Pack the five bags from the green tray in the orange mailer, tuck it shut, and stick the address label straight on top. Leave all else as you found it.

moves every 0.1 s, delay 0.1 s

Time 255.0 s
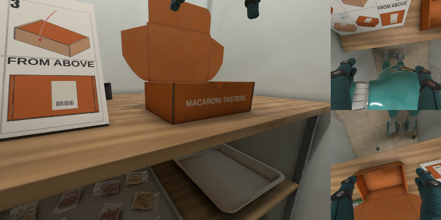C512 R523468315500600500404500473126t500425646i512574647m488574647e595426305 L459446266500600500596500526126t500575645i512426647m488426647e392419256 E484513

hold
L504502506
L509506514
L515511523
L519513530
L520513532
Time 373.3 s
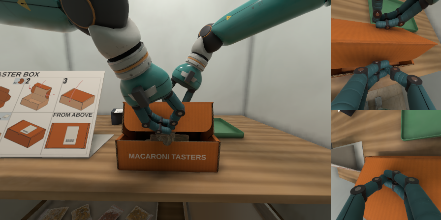C510 R502516354450586509586551500000t500495645i512504646m488502645e582452296 L503522323538577551592471475000t500506644i512499645m488497645e407464295 E501510

R499505498 L499501502499499500500
R498506496 L498503502496500499500i500498501
R498508495 L498505501494500499500
R498509495m500501500 L498504500496500499500
R499510495m500501501 L499503498
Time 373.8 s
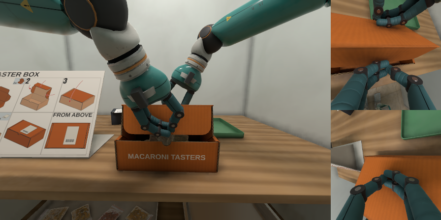C510 R502517353450586509586551500000t500494645i512503646m488502645e582453296 L503524322539580546592469477000t500506644i512499645m488497645e406465294 E501510

R499510495t500502499 L500501498
R499511495m500502501 L500499497
R499511496 L500498497
R499511496 L500499498
Rt500502499
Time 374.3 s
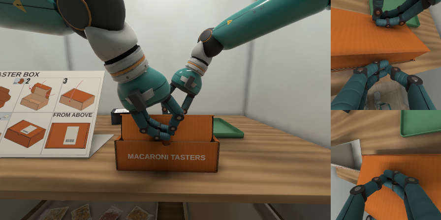C510 R502520352450586509586551500000t500494645i512503646m488501644e583453296 L503524320539580545592469477000t500506644i512498646m488497645e405465294 E501510

hold
R499505498500499500500
hold
hold
R498506498501500500500 L499498496496500499500e498493499
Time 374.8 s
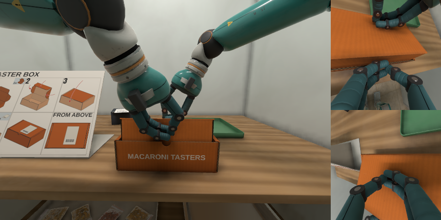C510 R502521352449586509586551501000t500494645i512503646m488501644e583454296 L503524320539580545592469477000t500506644i512498646m488497645e405465294 E501510

R497508497503500500500t500501499m500503502e501497499 L497496490493500499500
R497508497506500499500e501493498 L494495486492501499500
R498507497507500499500m500502501e502494498 L491493486492501500500
R499510497507500500500e502497499 L484492488491500500500
R499509498507500500500e502495498 L477488493492500500500
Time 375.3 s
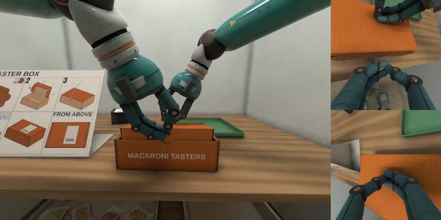C510 R501523350450585517586550505000t500494645i512503646m488502645e584451295 L498521313540586533592465481000t500506644i512497646m488497645e400460291 E501510

R499509498506500500500e500496499 L471486496492500500500
R499509498504499500500 L468485498492500500500
R499507499503499500500 L466484501492500500500
R500507500 L468486502492500501500
L476490503492500501500
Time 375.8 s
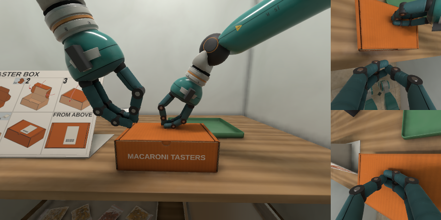C510 R501526350450583523586549510000t500494645i512503646m488502644e585450294 L481513313539590521592463487000t500506644i512497646m488497645e386454279 E501510

L485494502493500500500
L493497502495500500500
hold
Lt500499500
hold
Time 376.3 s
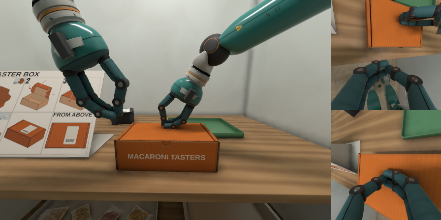C510 R501526350450583523586550509000t500494645i512503646m488501644e585450294 L477511313539591514592462489000t500506644i512497646m488497645e384454277 E501510

R499502500 L500500502i500501500
R500491500 L497496513501495500500m500501500
R500480501499500500500 L495492525502490499500t500498500
R501476503498499500500 L493489535502487498500
R502479504496497499500 L492488542502485498500
R504485506494496499500 L491487546502484498500t500499499e509494507
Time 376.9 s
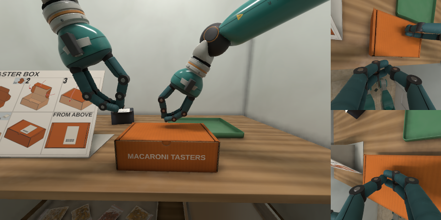C510 R501519350450584522586550509000t500494644i512503646m488504645e586447293 L475508323538590521592461500000t500505645i512497646m488497646e385453278 E501510

R504491507493495499500t500502499 L491486546502484498500e511493508
R504493507493494499500 L491486545502483498500e511497509
R503492506493494500500 L491487544503483498500
R504494506493494500500m500499500 L491488544503484498500
R504494506493494500500 L492488541502485498500
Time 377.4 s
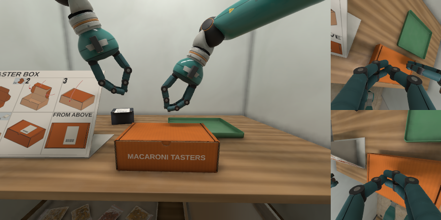C510 R504512353450586504586550512000t500494644i512503646m488504645e581452296 L469500351532588536585457529000t500506644i512497646m488497646e392452284 E501510

R504494506494495499500t500502500 L494489533502488499500
R503495505494496499500 L496492524502491499500
R502497502 L497497513501495500500
R501499501499499500500
Rt500502499 L500500500
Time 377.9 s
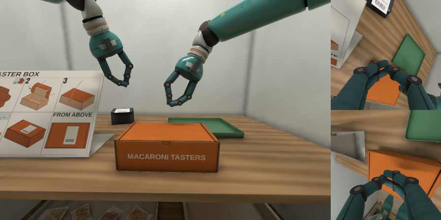C510 R505510355450586492585550514000t500494645i512503646m488503646e576455298 L467496365527586543578455542000t500506644i512497646m488497646e397451287 E501510

hold
B500500499
R500500500 B500500489
B500500472
B500500455
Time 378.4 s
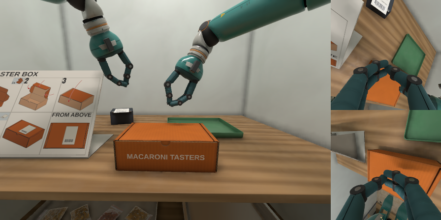C510 R505510355450586492585550514000t500495645i512503646m488503646e577455297 L467496365527586543578454542000t500506644i512497646m488497646e399451289 E501510

B500500446
B500500448
B500500460
B500500479
hold
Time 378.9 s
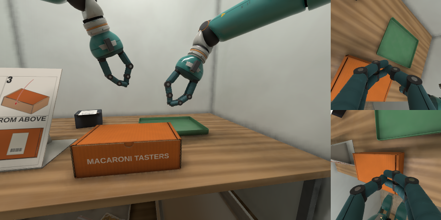C510 R505510355450586492585550514000t500495645i512503646m488503646e576455298 L467496364527586543579455542000t500506644i512497646m488497646e397451287 E501510

hold
hold
hold
hold
L492503514497497498500
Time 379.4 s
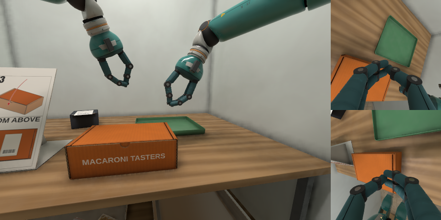C510 R505510355450586492585550514000t500495645i512503646m488503646e576455298 L467496365527586543579455542000t500506644i512497646m488497646e397451287 E501510

L484506528494493495500t500505500i500494500m500494500
L480509538493489494500t500515501i500486500m500485501
L479509542494485495500t500518501i500480500m500484500
L480509540496483497500t500517501i500481501m500482501
L482510535499482499500
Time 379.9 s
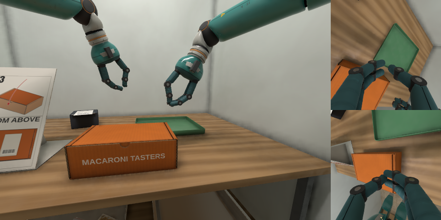C510 R505510355450586492585550514000t500495645i512503646m488503646e576455298 L459500380527588539567454558013t500517645i512487646m488487646e405455292 E501510

L484509531501481500500
L486508528502481501500
L487508525502481501500
L487508521503482502500
L487508518504482502500
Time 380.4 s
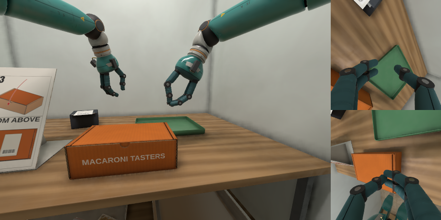C510 R505510355450586492585550514000t500495645i512503646m488503646e576455298 L450505396513588546543454578034t500527646i512475647m488475647e419459299 E501510

L487508516505482502500
L487509514506482503500
L486509512506482503500
L486509509506483503500
L485509507507483503500
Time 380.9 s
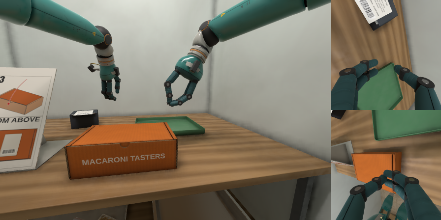C510 R505510355450586492585550514000t500495645i512503646m488503646e576455298 L441510406490583555515446583035t500527646i512475647m488475647e427462301 E501510

L484510504508483503500
L483510501508484503500
L480510498508484502500
L479510496509484502500
L476511492510485503500
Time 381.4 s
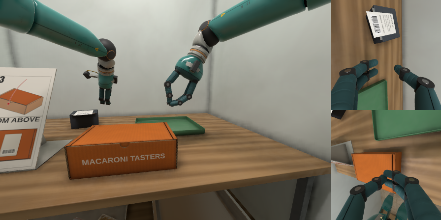C510 R505510355450586492585550514000t500495645i512503646m488503646e576455298 L431515407469573561493435575035t500527646i512475647m488475647e424464301 E501510

L474512488511485503500
L471513484512486502500
L471513481513488501500
L474510482511491501500e478497492
L480507486508493501500
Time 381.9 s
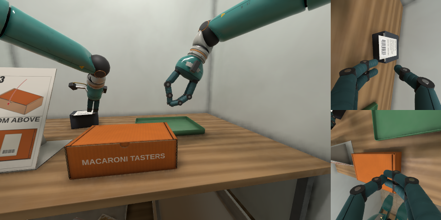C510 R505510355450586492585550514000t500495645i512503646m488503646e576455298 L416521399451558565479420556035t500527646i512475647m488475647e412463297 E501510

L489504492
L497503497501499500500
hold
hold
L494508507
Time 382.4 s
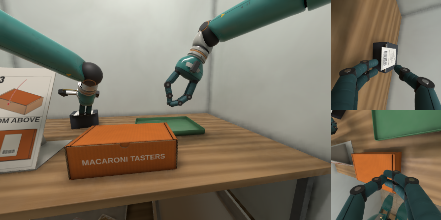C510 R505510355450586492585550514000t500495645i512503646m488503646e576455298 L412523396447554566477416550035t500527646i512475647m488475647e409463296 E501510

L488516514500499500500t500495500i500505500m500505500
L487519515i500506500
L488515514501500501500t500495500m500505500
L490511512t500498499i500502499m500502499
L492509510t500494498i500505498m500505498
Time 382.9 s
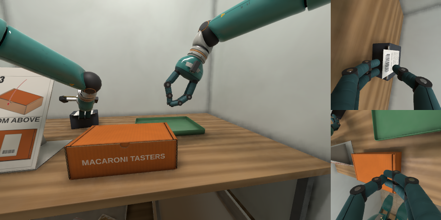C510 R505510355450586492585550514000t500495645i512503646m488503646e576455298 L406530402447553566477416550026t500522646i512480647m488479647e414471298 E501510

L495505506t500498499i500502499m500502499
L498502502t500495499i500504499m500504499
Lt500493498i500506499m500505499
L500500500t500500501i500501501m500501501
Lt500499501i500502501m500502501
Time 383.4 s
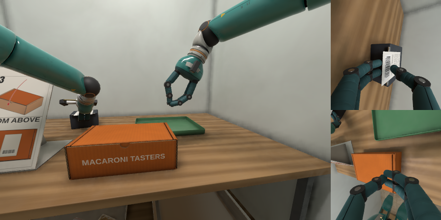C510 R505510355450586492585550514000t500495645i512503646m488503646e576455298 L404532405446553566478416549015t500517644i512484645m488484645e417474299 E501510

Lt500500502i500502501m500502501
Lt500498501i500504501m500503501
Lt500496500i500504500m500504500
Lt500496500i500505500m500504500
Lt500496500i500505500m500505500
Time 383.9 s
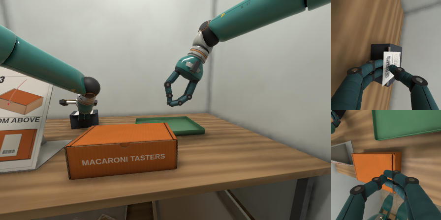C510 R505510355450586492585550514000t500495645i512503646m488503646e576455298 L404532405446553566478416549010t500514645i512488647m488487647e417474299 E501510

Lt500496500i500505500m500505500
Lt500496500i500505500m500505500
Lt500496500i500504500m500505500
Lt500498499i500502499m500501499
Lt500495497i500505497m500503498
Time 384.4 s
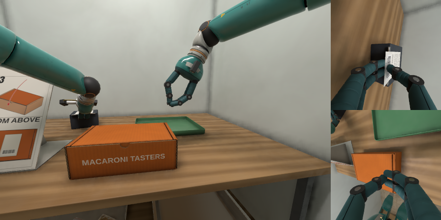C510 R505510355450586492585550514000t500495645i512503646m488503646e576455298 L404532405446553566478416549000t500510646i512493647m488493647e417474299 E501510

Lt500491495i500508496m500505497
Li500508496
L500499500t500491496i500508497m500505498
L500494500
L500488501
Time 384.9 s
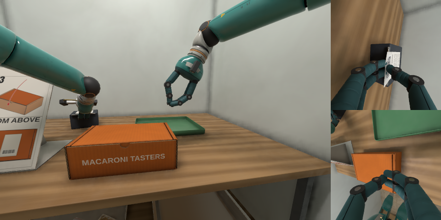C510 R505510355450586492585550514000t500495645i512503646m488503646e576455298 L404532405446553566478416549000t500509645i512494646m488495645e416474299 E501510

L500483502t500491496m500505498
L499481503
L498479504
L497477505
L497475506
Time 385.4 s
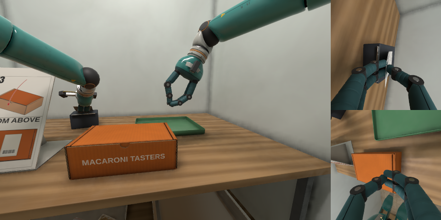C510 R505510355450586492585550514000t500495645i512503646m488503646e576455298 L403523407446553566478416549000t500508644i512495646m488495645e416470299 E501510

L497473506
L498474505
L498478504
L499487502
L500496501
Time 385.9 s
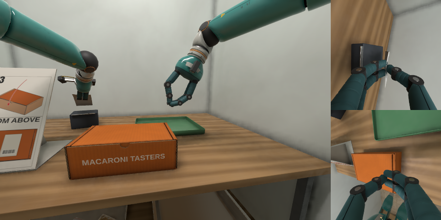C510 R505510355450586492585550514000t500495645i512503646m488503646e576455298 L402509410446553566478416549000t500508644i512495646m488495645e417464299 E501510

hold
L500500500
L502500499
L515499497499502500500
L531498494498504499500
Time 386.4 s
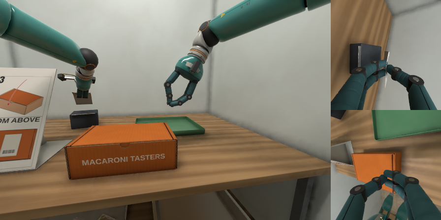C510 R505510355450586492585550514000t500495645i512503646m488503646e576455298 L402508410446553566478416549000t500508644i512495646m488495645e417464299 E501510

L543497488498505499500
L548497482497505499500e500482498
L549498477497505499500
L547498473497505499500
L544499469498505499500
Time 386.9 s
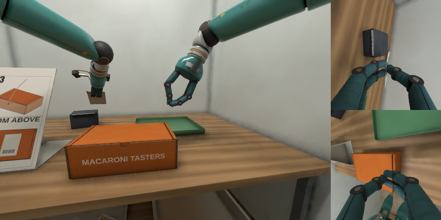C510 R505510355450586492585550514000t500495645i512503646m488503646e576455298 L428507400454557568482419555000t500508644i512495646m488495645e416455297 E501510

L542499466498505499500
L540499464497504499500
L539498462497504500500
L537500460498504500500e503488498
L536500459498504499500e504488498
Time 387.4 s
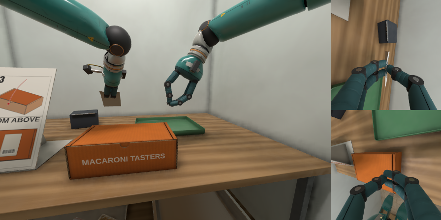C510 R505510355450586492585550514000t500495645i512503646m488503646e576455298 L450506380461560570486421560000t500508644i512495646m488495645e416449296 E501510

L534500457497503499500m500506497e505491499
L534499457498503499500e508491500
L533501456498503500500
L532500455498503500500
L530499456498503499500
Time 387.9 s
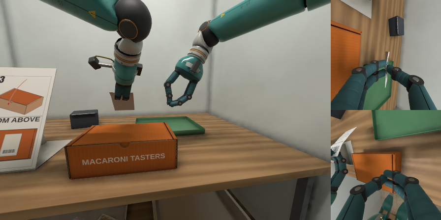C510 R505510355450586492585550514000t500495645i512503646m488503646e576455298 L469506356466562570489423563000t500508644i512495646m488495645e421444296 E501510

L527500457498503499500
L523500464e517493502
L517501474499501500500
L509501486499501500500
hold
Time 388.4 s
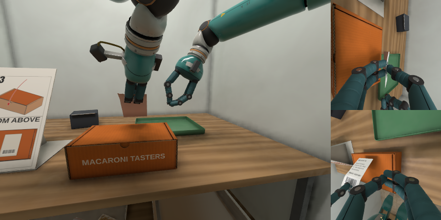C510 R505510355450586492585550514000t500495645i512503646m488503646e576455298 L480506337469564570491424565000t500508644i512495646m488495645e427443297 E501510

L500500500
hold
hold
L500506502
L500513503
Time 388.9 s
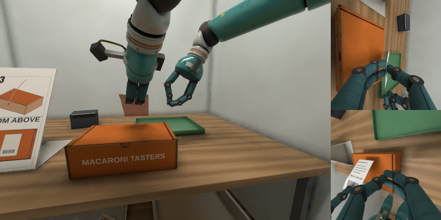C510 R505510355450586492585550514000t500495645i512503646m488503646e576455298 L481506336470564570491425565000t500508644i512495646m488495645e428443297 E501510

L501516503
R498501500 L501516501
R488503498 L501516498500499500500
R475506496 L501515495
R464508495 L501514493
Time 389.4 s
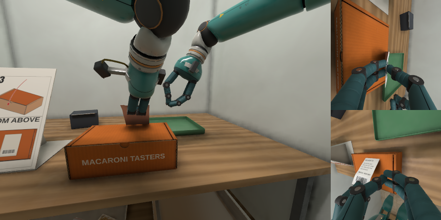C510 R503510355450586492585550514000t500495645i512503646m488503646e574455298 L481514337469565570491425565000t500508644i512495646m488495645e430448299 E501510

R458510494 L501514493
R459511494500501500500 L501513494
R463512495 L501512494
R472516496 L501511495
R482520497 L500510496
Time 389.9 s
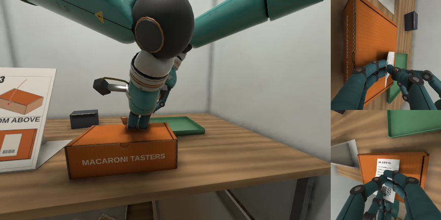C510 R481517352450586492585550513000t500495645i512503646m488503646e558460301 L482522333469565570491425565000t500508644i512495646m488495645e432453301 E501510

R490519498 L500507498
R494516499
R498513500
R499511500
R500507500
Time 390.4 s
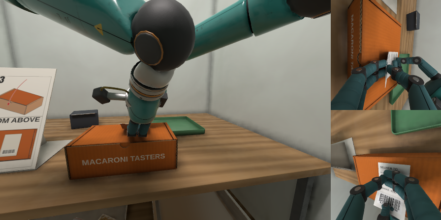C510 R477525351450586492585550513000t500495645i512503646m488503645e555464301 L482525332469565570491425565000t500508644i512495646m488495645e433455301 E501510

hold
hold
hold
hold
hold
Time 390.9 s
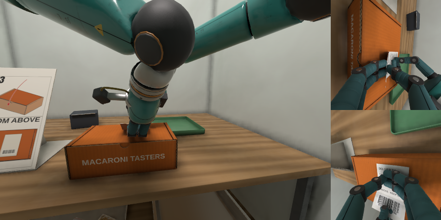C510 R477526351450586493585550513000t500494645i512502646m488501645e555465301 L482525332469565570491425565000t500508644i512495646m488495645e433455301 E501510

R499503499 Lt500493497i500505498
Lt500497499i500502499m500502499
Lt500501500i500499500m500499500
Rt500502499 Lt500502500i500498500m500498500
Lt500503500i500497500m500497500
Lt500504500i500496500m500496500
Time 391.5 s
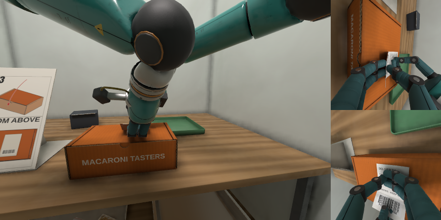C510 R476526351450586493585550513000t500494645i512502646m488502645e555465301 L482525332469565570491425565000t500510645i512492646m488493646e433455301 E501510

Lt500504500i500492500m500493500
Lt500504501i500492500m500492501
Li500495500m500492501
Lm500493501
Lt500501500i500501500
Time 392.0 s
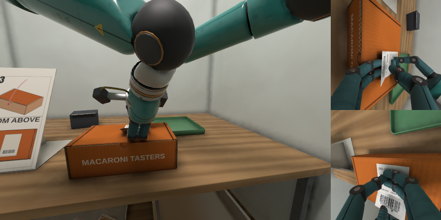C510 R476526351450586493585550513000t500494645i512502645m488502645e555465301 L482524332469565570491425565014t500515646i512483647m488484647e433455301 E501510

L500499496t500501500
L501498493m500498500e502496500
Rm500502501 L501498491e503496500
L502498490i500501499m500502500e503498500
L503497485m500503500e507492499
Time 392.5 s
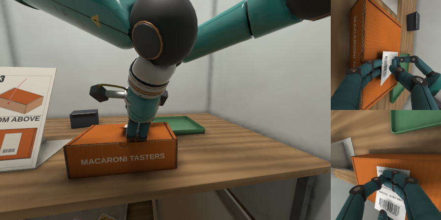C510 R476526351450586492585550513000t500493645i512501645m488502645e555464301 L482523330469565570491425565015t500516646i512485647m488481647e433453301 E501510

Rt500502499 L502497479e511486498
L491493483m500502500e499483496
L477488493t500503500i500497501m500499500e481483493
L464482501t500511500i500488501m500490500
L456479506t500518500i500481500m500483500
